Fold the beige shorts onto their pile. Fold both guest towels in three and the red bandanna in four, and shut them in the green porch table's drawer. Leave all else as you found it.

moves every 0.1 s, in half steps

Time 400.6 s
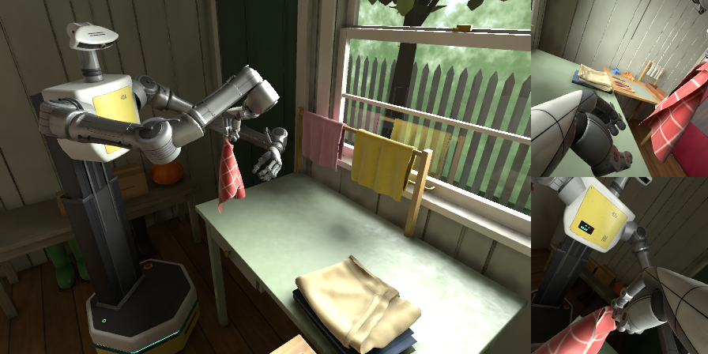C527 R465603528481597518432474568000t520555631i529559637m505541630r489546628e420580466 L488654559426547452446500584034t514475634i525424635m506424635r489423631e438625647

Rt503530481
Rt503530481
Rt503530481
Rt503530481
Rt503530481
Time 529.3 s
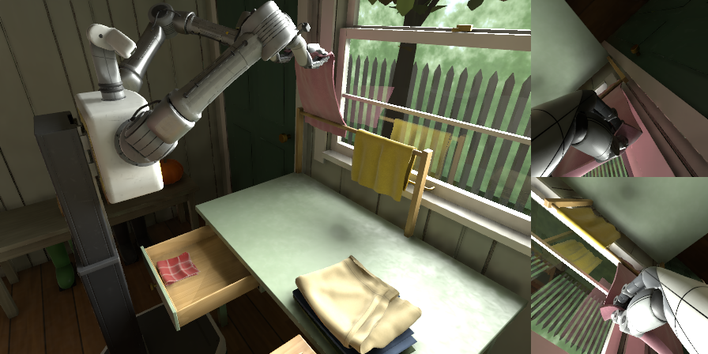C527 R554537576581498559501600501000t519552631i525562636m506561635r489556632e498512463 L526537620587498549498400499000t518452632i526441636m506441636r489448631e398508609

R500454500499500502500t503529482 L500454500499500502500t504467481
R500454500t503529482 L502454501499500502500t504467481
R502456501499500502500t503529483 L502456501497500503500t504467481
R504458501497500503500t503529483e486490520 L502458501t504467481
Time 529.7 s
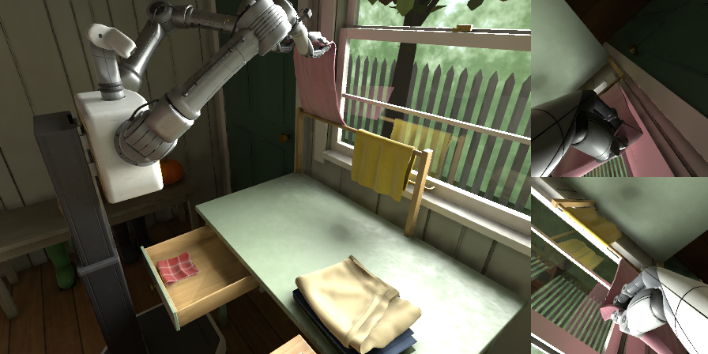C527 R555528577581500559500600500000t519552631i525562636m506561635r489556632e495509464 L527528620587500549500400501000t518452632i526441636m506441636r489448631e398505606

R503460500t503529483e485490521 L503460500500498503500t504467481
R500460500499502502500t503529482 L502462501500498503500t504467481
R501464498t503529482 L500464500t504467481
R500468500499500502500t503529482 L500468500499500502500t504467481
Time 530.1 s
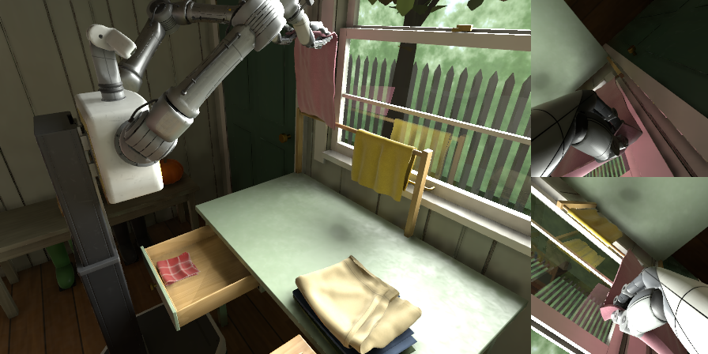C527 R556521577581502558499600499000t519552631i525562636m506561635r489556632e492507467 L527521621587502550502400501000t518452632i526441636m506441636r489448631e399504603

R500474500499500502500t503529483 L500472500499500502500t504467481
R498478499499500502500t503529483 L498478499499500502500t504467481
R492488494497500503500t503529482 L491488495497500503500t504467481e508494491
R486498488496500505500t503529482 L485496490497500503500t504467481
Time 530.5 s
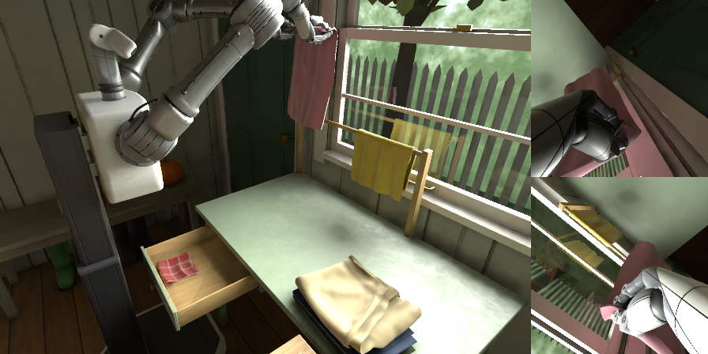C527 R556517577581504558497600497000t519552631i525562636m506561635r489556632e491506469 L527518621587504549503400502000t518452632i526441636m506441636r489448631e400502601

R479500485496500505500t503529482 L479500485499500504500t504467481
R474502484498500506500t503529483 L474502484498500506500t504467481
R473504483498500506500t503529483 L473504483498500506500t504467481
R473504480496500505500t503529482 L471504481496500505500t504467481
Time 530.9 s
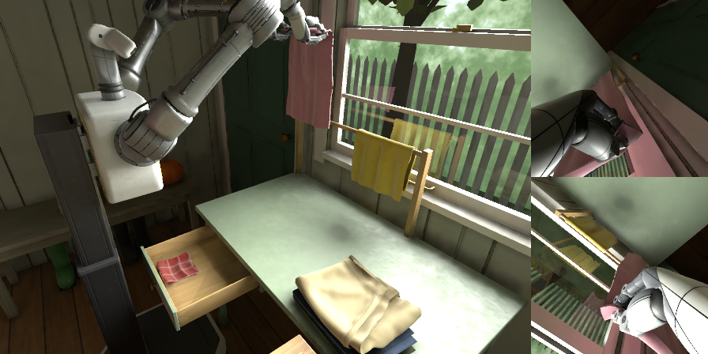C527 R550519574581509558493600495000t519552631i526562636m506561635r489556632e491504466 L522519617587508549507400504000t518452632i526441636m506441636r489448631e397501601

R470504480496500505500t503529482m499488494e495492488 L470504480496500505500t504467481
R467504477496500505500t503529482e493490486 L467506480498498506500t504467481
R465506476496500505500t503529482e496492486 L465506479498498506500t504467481
R465506476498500506500t503529482 L464506478496500505500t504467481
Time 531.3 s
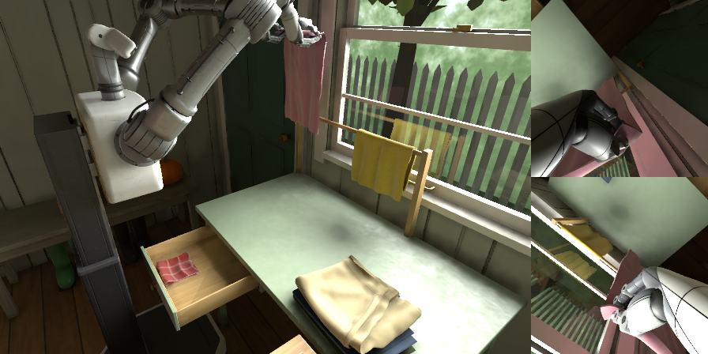C527 R544520569580513558490599492000t519552631i526562636m505561635r489556632e489502461 L515521613586513549511401506000t518452632i526441636m506441636r489448631e392499602

R465508476498500506500t503529482 L464506478495500506500t504467481
R467508477496500505500t503529482 L465508476496500507500t504467481e486494498
R467508477496500505500t503529482 L467510477498500506500t504467481r500501500e484492497
R467508477495500506500t503529482 L467508480496500505500t504467481
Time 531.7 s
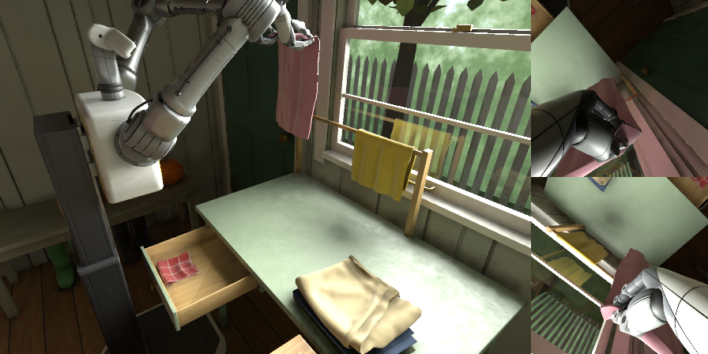C527 R537523565580517558486599490000t519552631i526562636m505561635r489556632e488500456 L508523608586517549515401508000t518452632i526441636m506441636r489448631e387497602

R467508480495500506500t503529482 L467508480496500505500t504467481
R471510481496500505500t503529482 L470512480498500506500t504467481
R473522483496500507500t503529482 L473520483496500507500t504467481
R474532481496500507500t503529482e501500493 L474530484496500507500t504467481
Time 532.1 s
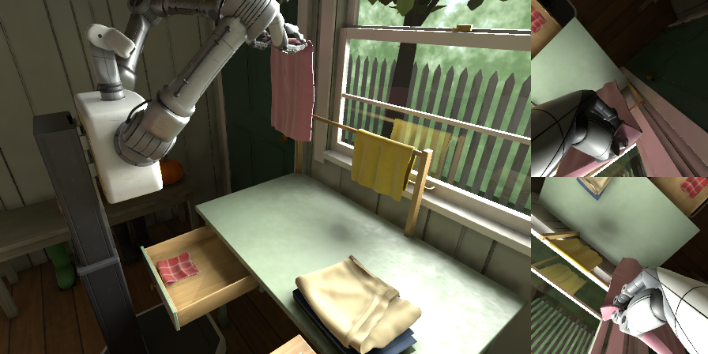C527 R531526562579522557483598487000t519552631i526562636m505561635r489556632e488500453 L503526605585521548518402510000t518452632i526441636m506441636r489448631e383497603

R476540482495500506500t503529482 L476540482496500507500t504467481
R473546483494500508500t503529482 L473546483494500508500t504467481e495504506
R471554481495500509500t503529482 L471552481494500508500t504467481e495504506
R473556483496500507500t503529482 L471556481496500507500t504467481
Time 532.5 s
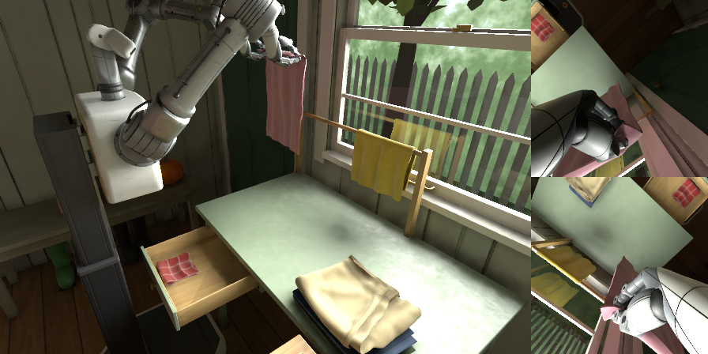C527 R525538558578528556477596484000t519552631i526562636m505561635r489556632e489500450 L497538601584528547524404514000t518452632i526441636m506441636r489448631e381497605

R473560483495500506500t503529482 L473560483496500507500t504467481
R473562483494500508500t503529482 L474564484495500509500t504467481
R474564484494500508500t503529483e508510499 L474564484495500509500t504467481e504510511
R476564482494500508500t503529483e510508501 L474564484495500509500t504467481e504508508
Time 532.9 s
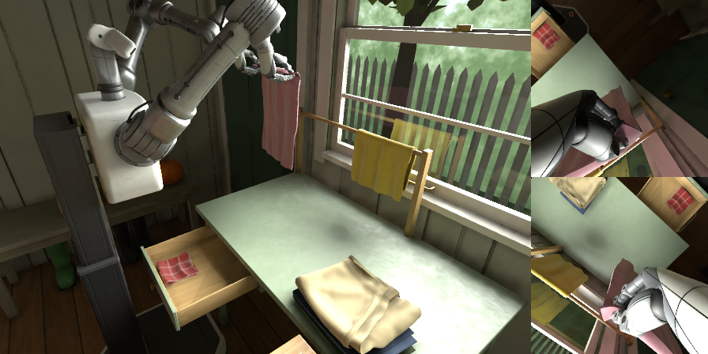C527 R520552554577534555473594480000t519552631i526562636m505561635r489556632e491502449 L491552598582534547530406516000t518452632i526441636m506441636r489448631e380500607

R474562481495500509500t503529482e512512502 L474562484495500506500t504467481m500515492e507510511
R476560482495500509500t503529482 L474562484495500506500t504467481e509512511
R477558486495500506500t503529482 L477558486495500509500t504467481
R479556488495500506500t503529482 L479554488495500509500t504467481
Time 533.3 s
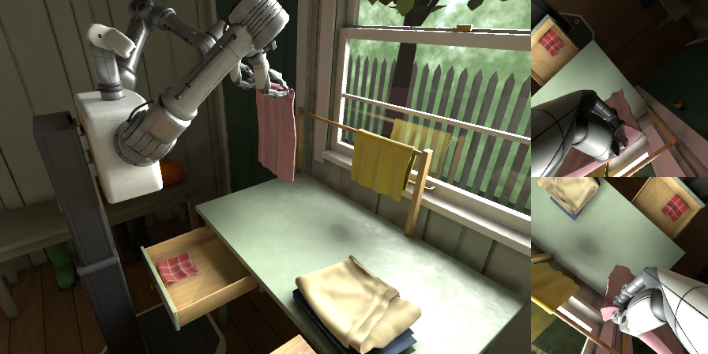C527 R515566551575539553468592477000t519552631i526562636m505561635r489556632e493504449 L487566594580540546535408520000t518452632i526441636m507441636r489448631e381501609

R482550487495500509500t503529482 L481550489495500509500t504467481
R483544486495498509500t503529482 L482544487496500507500t504467481
R485536487494498508500t503529483 L485536490496500507500t504467481i494525488
R488528490495500506500t503529483 L486528491495500506500t504467481
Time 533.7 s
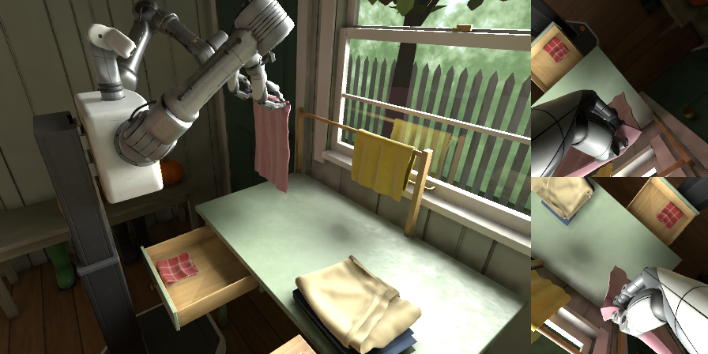C527 R512575549572546552463589473000t519552631i526562636m505561635r489556632e496507450 L483576592577545544539411522000t518452632i526441636m507441636r489448631e383504611

R491514495t503529482 L491514495496500505500t504467481
R494504498t503529482 Lt504467481
Rt503529482 Lt504467481
Rt503529483 Lt504467481
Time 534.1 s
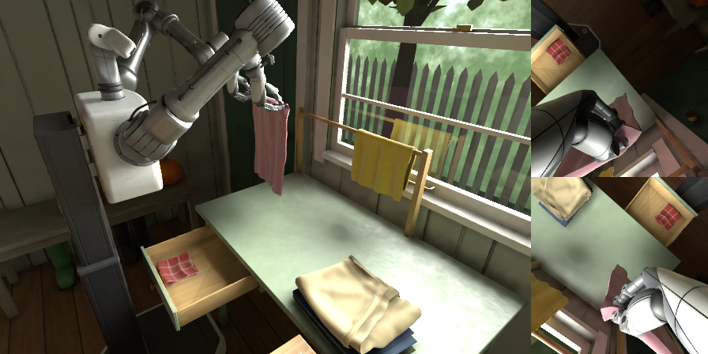C527 R511577549572547552462589473000t519552631i526562636m505561635r489556632e496508450 L483577592577547544541412523000t518452632i526441636m507441636r489448631e383504612

Rt503529483 Lt504467481
Rt503529482 Lt504467481
Rt503529482 L498500499t504467481
R500500500t503529482 Lt504467481
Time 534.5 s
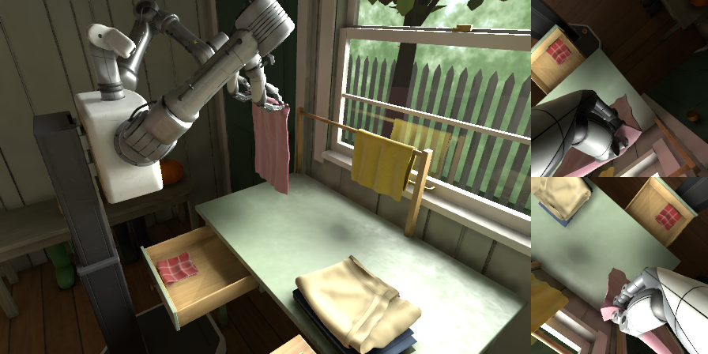C527 R511577549572547552462588473000t519552631i526562636m505561635r489556632e496508450 L483577592577547544541412523000t518452632i526441636m507441636r489448631e383504612

Rt503529482 L498500499t504467481
Rt503529483 Lt504467481
Rt503529483 Lt504467481
Rt503529482 Lt504467481
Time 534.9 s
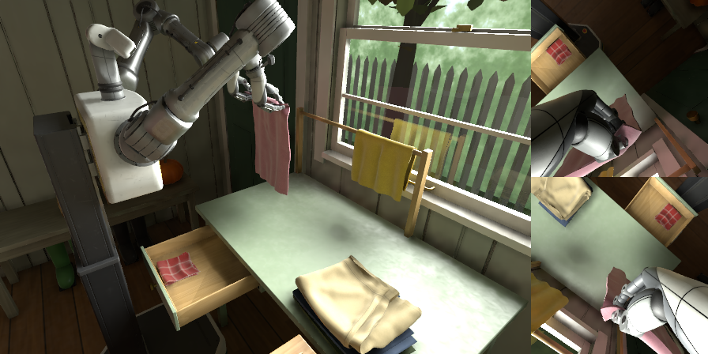C527 R511577549572547552462588473000t519552631i526562636m505561635r489556632e496508450 L483577592577547544541412523000t518452632i526441636m507441636r489448631e384504612

Rt503529482 Lt504467481
Rt503529482 Lt504467481 B497499500
Rt503529482 Lt504467481 B491496500
Rt503529483 Lt504467481 B481493500
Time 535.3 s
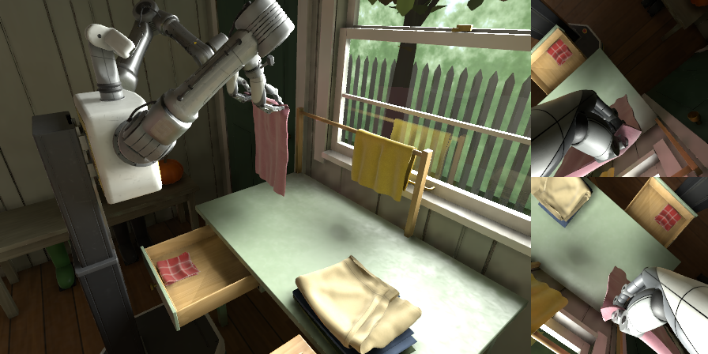C527 R510578548572547551462588473000t519552631i526562636m505561635r489556632e495508449 L482578591577547544541412524000t518452632i526441636m507441636r489448631e382504610

Rt503529483 Lt504467481 B471489501
Rt503529482 Lt504467481 B463485501
Rt503529482 Lt504467481 B456482501
Rt503529482 Lt504467481 B449480500
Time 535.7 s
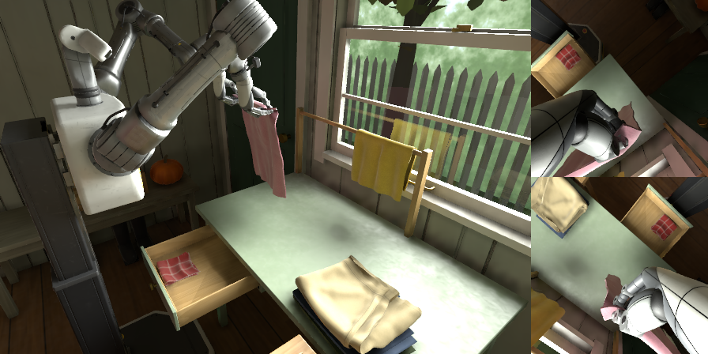C527 R500577534572546552462589473000t519552631i526562636m505561635r489556632e485508435 L472577578577547544540412523000t518452632i526441636m507441636r489448631e372504597

Rt503529482 Lt504467481 B443478501
Rt503529483 Lt504467481 B440477501
Rt503529483 Lt504467481 B437476501
Rt503529482 Lt504467481 B436475501
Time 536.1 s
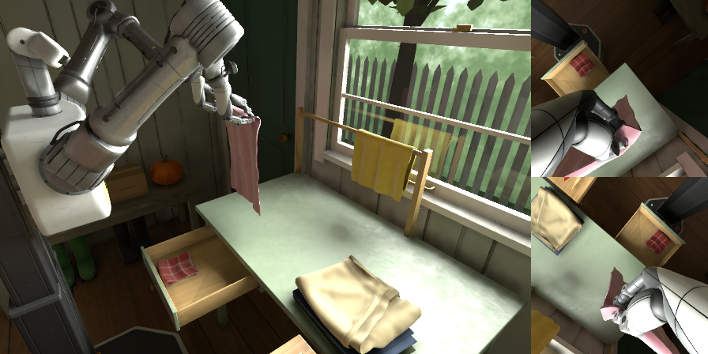C527 R484577513572547552462588473000t519552631i526562636m505561635r489556632e469508414 L456577556576547544541412524000t518452632i526441636m507441636r489448631e356504575

Rt503529482 Lt504467481 B437475501
Rt503529482 Lt504467481 B439476501
Rt503529482 Lt504467481 B443477501
Rt503529482 Lt504467481 B448479501
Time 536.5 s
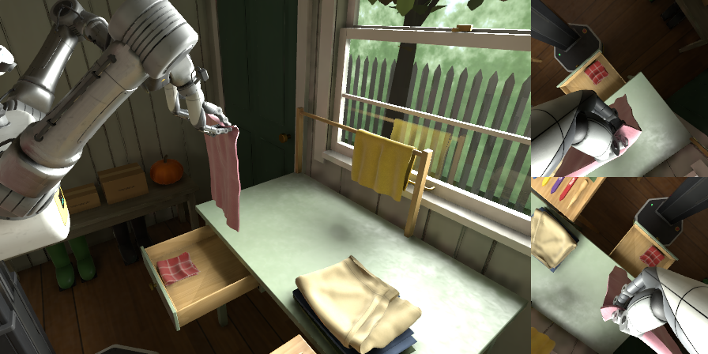C527 R465577487572546552462589473000t519552631i526562636m505561635r489556632e453508391 L437577530576547545540412524000t518452632i526441636m507441636r489448631e339505552

Rt503529483 Lt504467481 B454482500
Rt503529483 Lt504467481 B462485500
Rt503529482 Lt504467481 B470488500
Rt503529482 Lt504467481 B479492501
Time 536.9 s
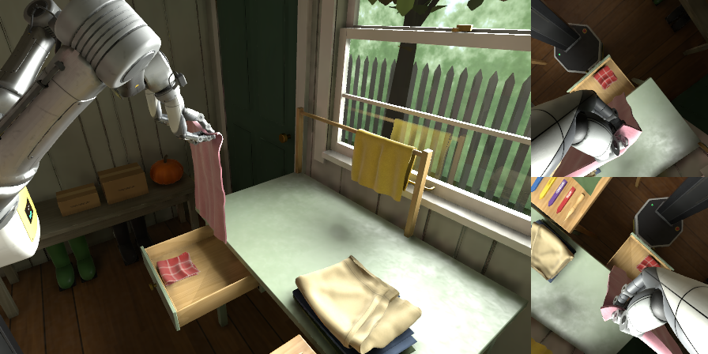C527 R456577473572546552462589473000t519552631i526562636m505561635r489556632e443508377 L427577516576547545540412523000t518452632i526441636m507441636r489448631e329505537

Rt503529482 L500500503t504467481 B489496500
Rt503529482 Lt504467481
R500500503t503529482 Lt504467481
Rt503529482 Lt504467481
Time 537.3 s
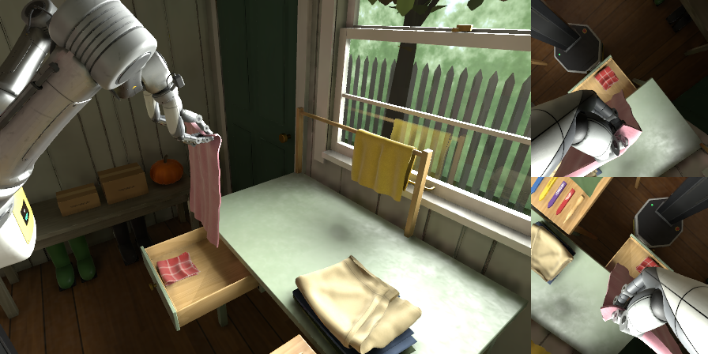C527 R456577473571547552462588472000t519552631i526562636m505561635r489556632e441508374 L427578516576547544541412524000t518452632i526441636m507441636r489448631e327505534

Rt503529482 Lt504467481
R491494492500500500500t503529482 Lt504467481
Rt503529483 Lt504467481
Rt503529482 Lt504467481
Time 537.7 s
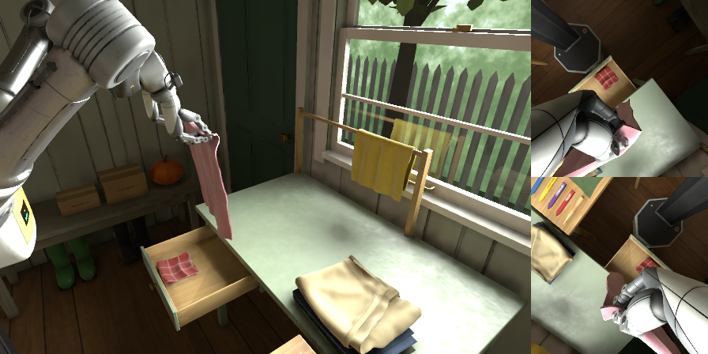C527 R454577472571547552462588472000t519552631i526562636m505561635r489556632e441508374 L426577515576547545540412524000t518452632i526441636m507441636r489448631e327504534

Rt503529482 Lt504467481
Rt503529482 Lt504467481
Rt503529482 Lt504467481
Rt503529482 Lt504467481
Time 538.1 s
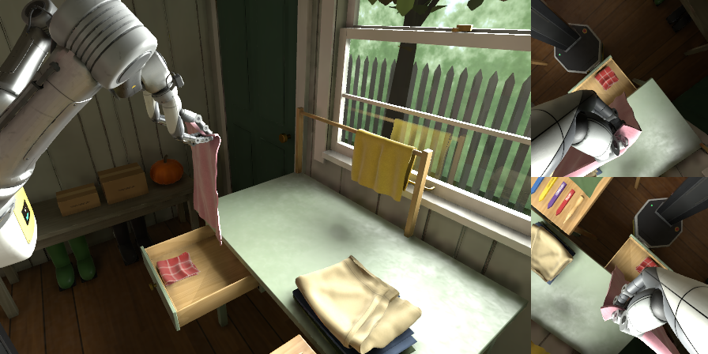C527 R455577473571547552462588472000t519552631i526562636m505561635r489556632e441508374 L427577516576547544541412524000t518452632i526441636m507441636r489448631e327504534

Rt503529482 Lt504467481
Rt503529482 Lt504467481
Rt503529482 Lt504467481
Rt503529482 Lt504467481
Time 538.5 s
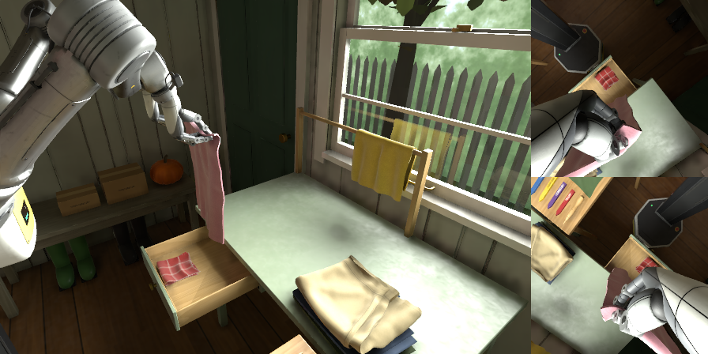C527 R455577472571547552462588472000t519552631i526562636m505561635r489556632e441508374 L426577516576547544540412524000t518452632i526441636m507441636r489448631e327504534

Rt503529482 Lt504467481
Rt503529482 Lt504467481
Rt503529482 Lt504467481
Rt503529482 Lt504467481
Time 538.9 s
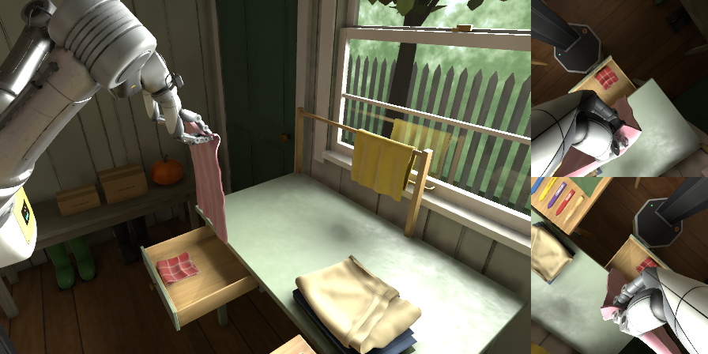C527 R455577472571547552462588472000t519552631i526562636m505561635r489556632e441508374 L426577516576547544540412524000t518452632i526441636m507441636r489448631e327504534

Rt503529482 Lt504467481
Rt503529482 Lt504467481
Rt503529482 Lt504467481
Rt503529482 Lt504467481
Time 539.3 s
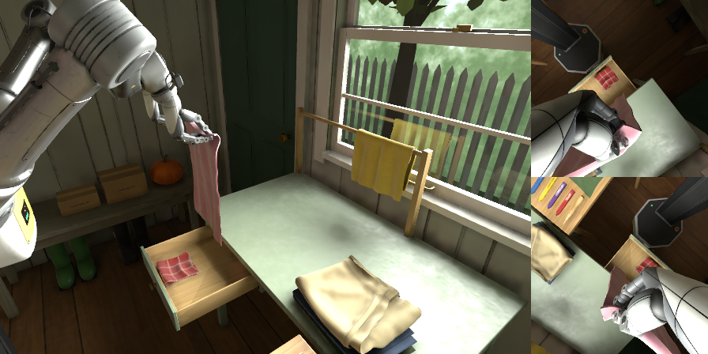C527 R455577472571547552462588472000t519552631i526562636m505561635r489556632e441508374 L426577516576547544540412524000t518452632i526441636m507441636r489448631e327504534

Rt503529482 Lt504467481
Rt503529482 Lt504467481
Rt503529482 Lt504467481
Rt503529482 Lt504467481
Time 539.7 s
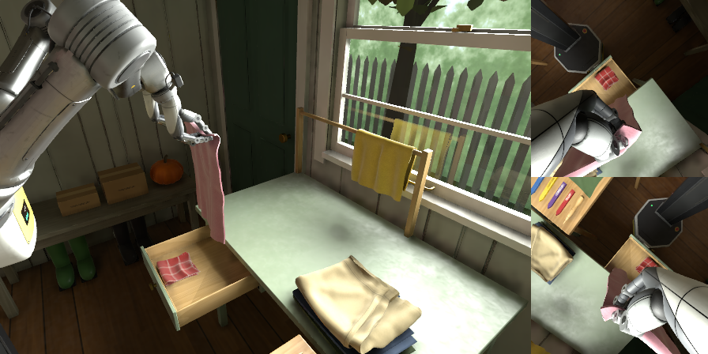C527 R455577472571547552462588472000t519552631i526562636m505561635r489556632e441508374 L426577516576547544540412524000t518452632i526441636m507441636r489448631e327504534

Rt503529482 Lt504467481
Rt503529482 Lt504467481
Rt503529482 Lt504467481
Rt503529482 Lt504467481
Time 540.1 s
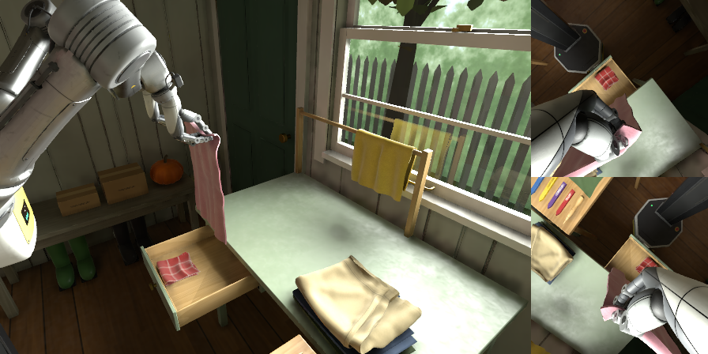C527 R455577472571547552462588472000t519552631i526562636m505561635r489556632e441508374 L426577516576547544540412524000t518452632i526441636m507441636r489448631e327504534

Rt503529482 Lt504467481
Rt503529482 Lt504467481
Rt503529482 Lt504467481
Rt503529482 Lt504467481
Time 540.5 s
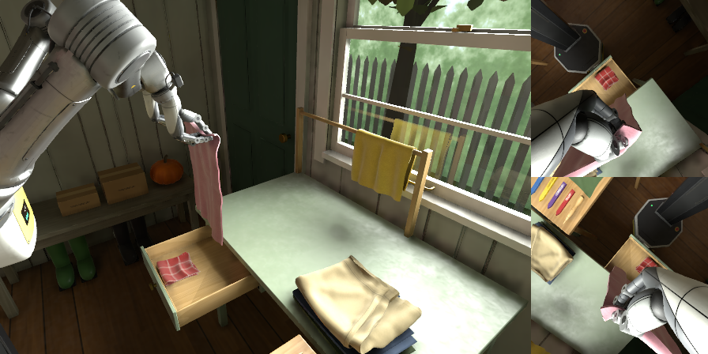C527 R455577472571547552462588472000t519552631i526562636m505561635r489556632e441508374 L426577516576547544540412524000t518452632i526441636m507441636r489448631e327504534

Rt503529482 Lt504467481
Rt503529482 Lt504467481
Rt503529482 Lt504467481
Rt503529482 Lt504467481
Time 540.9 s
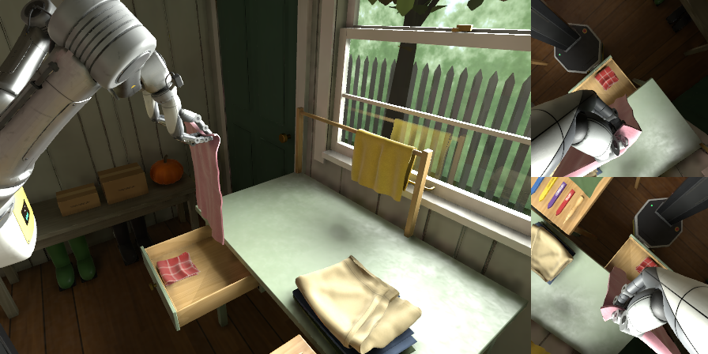C527 R455577472571547552462588472000t519552631i526562636m505561635r489556632e441508374 L426577516576547544540412524000t518452632i526441636m507441636r489448631e327504534

Rt503529482 Lt504467481
Rt503529482 Lt504467481
Rt503529482 Lt504467481
Rt503529482 Lt504467481
Rt503529482 Lt504467481
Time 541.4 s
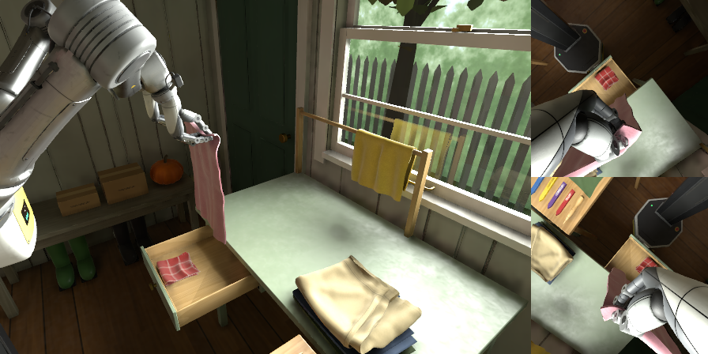C527 R455577472571547552462588472000t519552631i526562636m505561635r489556632e441508374 L426577516576547544540412524000t518452632i526441636m507441636r489448631e327504534

Rt503529482 Lt504467481
Rt503529482 Lt504467481
Rt503529482 Lt504467481
Rt503529482 Lt504467481
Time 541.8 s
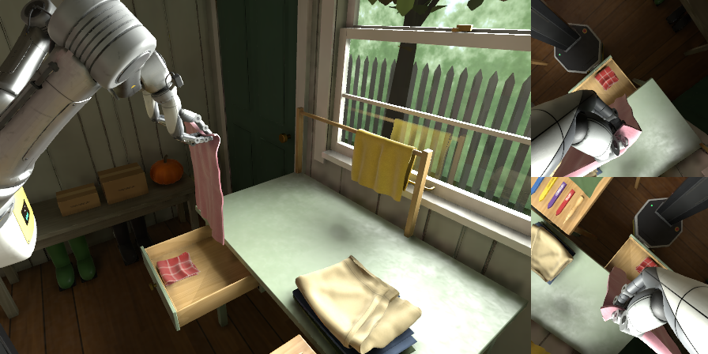C527 R455577472571547552462588472000t519552631i526562636m505561635r489556632e441508374 L426577516576547544540412524000t518452632i526441636m507441636r489448631e327504534

Rt503529482 Lt504467481
Rt503529482 Lt504467481
R498500499t503529482 L498500499t504467481
R498508499t503529482 L498508499t504467481
R501518498499500502500t503529482 L501516498499500502500t504467481
R503524500t503529482 L503524500t504467481
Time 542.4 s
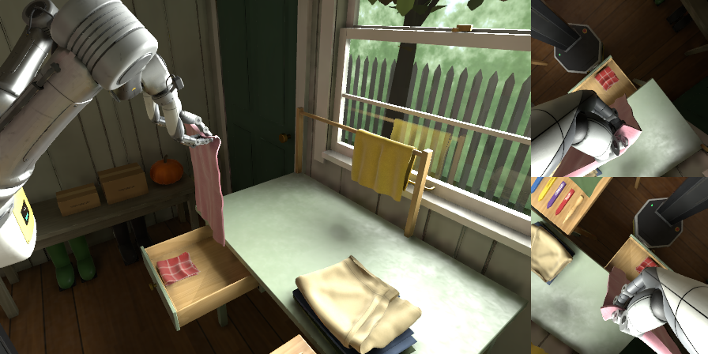C527 R455579473571547552462588472000t519552631i526562636m505561635r489556632e442509375 L427579516576547544541412524000t518452632i526441636m507441636r489448631e328505535

R504526498499500502500t503529483 L506528499499500502500t504467481
R504530498499500502500t503529483 L504530501t504467481
R503534500499500502500t503529482 L503532500499502502500t504467481
R503538500499500502500t503529482 L504536498t504467481
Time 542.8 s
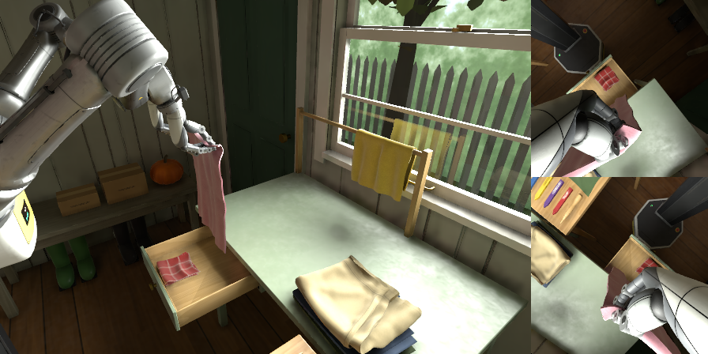C527 R456585473571549551461587471000t519552631i526562636m505561635r489556632e444512376 L428585516576548544542413525000t518452632i526441636m507441636r489448631e331508536

R503538500499500502500t503529482 L506538499499500502500t504467481e526514503
R504540498t503529482 L506540499499500502500t504467481e527516502
R506542499500500503500t503529482 L506542499t504467481e526520506
R506544499t503529482 L506542499499502502500t504467481
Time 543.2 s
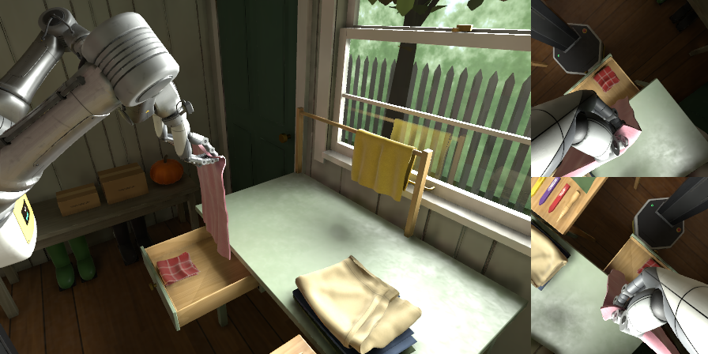C527 R458595473570550551460587471000t519552631i526562636m505561635r489556632e447517379 L430595516575550543543413525000t518452632i526441636m507441637r489448631e336511537

R506542499499500502500t503529483e512520517 L506544502t504467481
R506542499497500503500t503529483 L506542502499500502500t504467481
R504540501t503529482 L506542502499500502500t504467481
R504542501499500502500t503529482 L507540501499500502500t504467481
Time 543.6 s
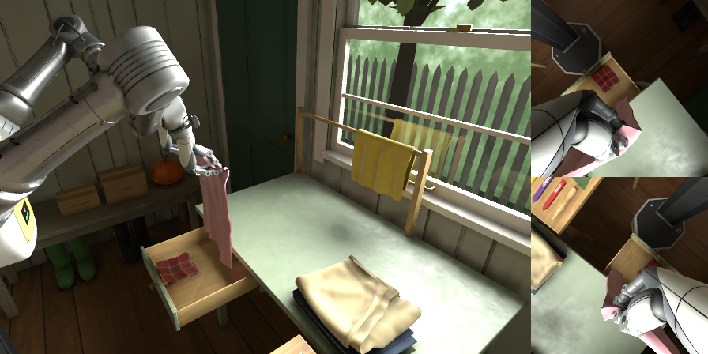C527 R460605474570552550458586470000t519552631i526562636m505561635r489556632e450521382 L432605517574551542545414526000t518452632i526441636m507441637r489448631e342516538

R506538499499500502500t503529482 L507538501499500502500t504467481
R506536499t503529482 L504536501t504467481
R504534501499500502500t503529483 L504532501499502502500t504467481
R506530502t503529483 L505530504t504467481
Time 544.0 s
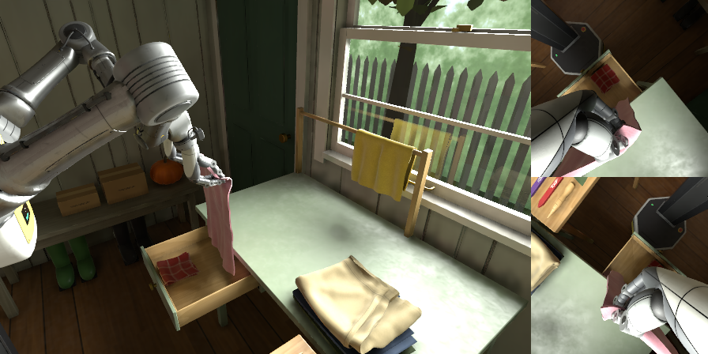C527 R461614474569553549457585469000t519552631i526562636m505561635r489556632e452526385 L434614517574553542546415526000t518452632i526441636m507441637r489448631e346521540

R507526504499500502500t503529482 L508526506499500502500t504467481
R509524505t503529482 L509526505t504467481e521516497
R509524505500500503500t503529482 L509524505499500502500t504467481
R509524505t503530482 L509522505t504467481
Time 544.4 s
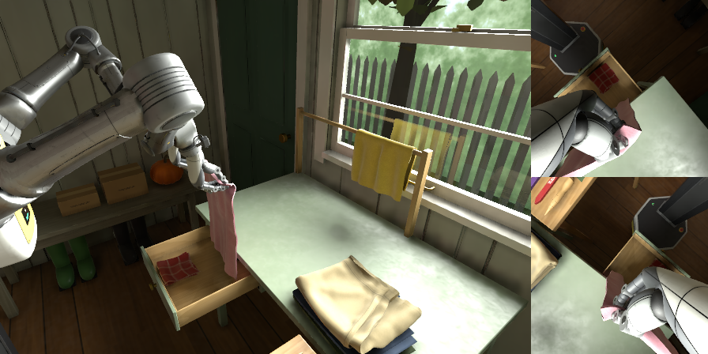C527 R463620476569554549456584469000t519552631i526562636m505561635r489556632e454530387 L436620519573554541547416527000t518452632i526441636m507441637r489448631e349525540

R509522505499500502500t503529483 L509522505499500502500t504467481
R508522506t503529482e504516517 L508524506t504467481
R506522505t503529482e503514515 L506522505499500502500t504467481
R506520502499500502500t503529482 L505520504t504467481
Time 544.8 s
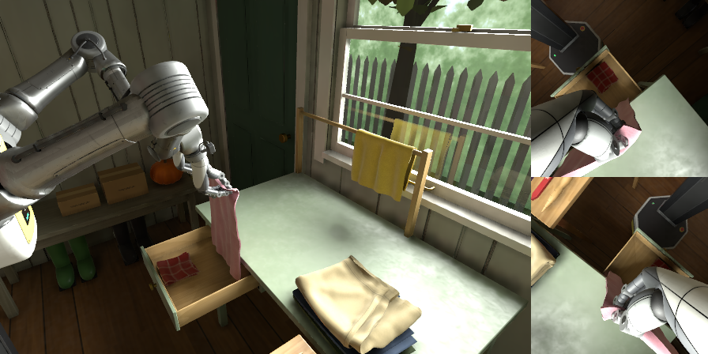C527 R466625477568555548455583468000t519552631i526562636m505561635r489556632e455534389 L438625520573555541548417528000t518452632i526441636m507441637r489448631e352528540

R501518498t503529483 L502518501t504467481
R494516495t503529483 L495516496t504467481
R486514491t503529482 L486514491t504467481
R482512487501498498500t503529482 L481512489501500498500t504467481
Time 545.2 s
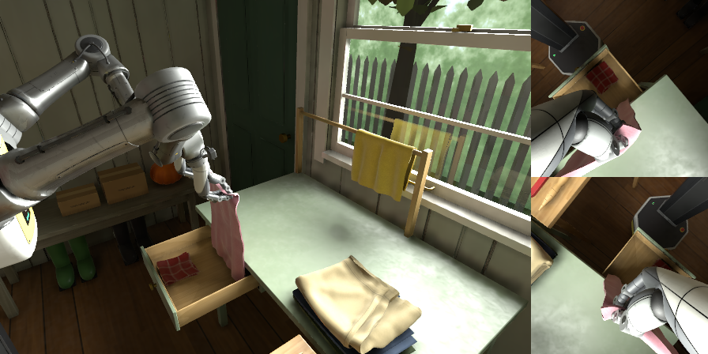C527 R465629477568556548455583468000t519552631i526562636m505561635r489556632e455536390 L438629520572556541548417528000t518452632i527441636m507441637r489448631e353531541

R477512486t503530482 L477510486t504467481
R476512485501500498500t503530483 L476510485501500498500t504467481
R477512484t503529482 L476512485501500498500t504467481
R476512482501500498500t503529482r500499500 L474512484501500498500t504467481
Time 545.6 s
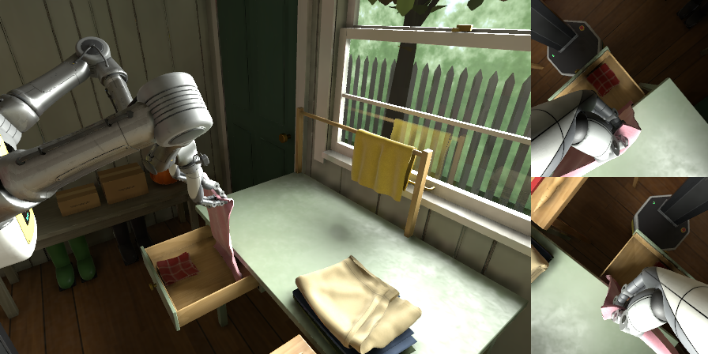C527 R461632474568554549456584468000t519552631i526562636m505561635r489556632e456538389 L433632517573554542547416527000t518452632i527441636m507441637r489448631e353533542

R474512484t503530482 L474512484t504467481
R474512484501500498500t503530482 L474514484500500497500t504467481
R474514484t503530482 L474516484t504467481
R474518484503500497500t503530482 L474520484503500497500t504467481
